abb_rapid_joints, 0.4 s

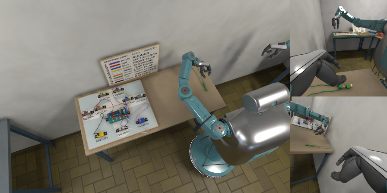R joints 100 81 -63 89 124 -81 -23, 474 -388 242, -4 31 -95, 75 64 18, 15, tips 15 26 124, 15 68 126, 7 44 74. L joints 101 20 -83 56 138 -89 -28, 510 54 157, -64 -12 -76, -18 98 0, 14, tips 15 -26 124, 16 -68 125, 6 -43 74. Torso joints 230. Base. Camera -46 725 1356, 41 -13 -90, -33 -94 -2
T_ROB_R: MoveAbsJ [100.5,80.9,-62.6,89.4,124.3,-80.7,-22.5], vmax, fine, tool0;
T_ROB_R: g_MoveTo 14.6;
T_ROB_R: Set_thumb [15.3,26.2,124.2];
T_ROB_R: Set_index [15.5,67.8,125.6];
T_ROB_R: Set_middle [6.5,43.9,74.2];
T_ROB_L: MoveAbsJ [101.3,20.3,-83.4,55.7,138.4,-89.3,-27.7], vmax, fine, tool0;
T_ROB_L: g_MoveTo 14.3;
T_ROB_L: Set_thumb [15.2,-26.2,123.9];
T_ROB_L: Set_index [15.5,-67.7,125.3];
T_ROB_L: Set_middle [6.5,-43.4,73.8];
Set_torso [230.3];
Set_base [0.0,0.0,0.0];

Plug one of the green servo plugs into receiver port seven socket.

T_ROB_R: MoveAbsJ [100.5,80.8,-62.6,89.2,124.3,-80.7,-22.6], vmax, fine, tool0;
T_ROB_R: g_MoveTo 15.0;
T_ROB_R: Set_thumb [15.3,25.4,124.8];
T_ROB_R: Set_index [15.4,68.0,125.6];
T_ROB_R: Set_middle [6.5,43.8,74.2];
T_ROB_L: MoveAbsJ [100.0,16.1,-82.9,45.9,140.3,-94.7,-29.4], vmax, fine, tool0;
T_ROB_L: g_MoveTo 14.7;
T_ROB_L: Set_index [15.1,-68.0,125.3];
T_ROB_L: Set_middle [6.4,-43.5,74.0];
